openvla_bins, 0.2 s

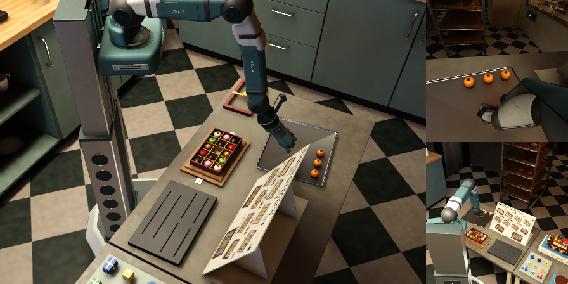R 280 3 1649, 29 25 92, 46 80 -37, 0, tips 42 51 115, 20 38 69, 5 43 112. Base. Camera 1231, 2 -70 -71

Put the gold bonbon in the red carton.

131 128 129 112 115 109 0 128 128 128 128 128 128 128 128 128 128 128 128
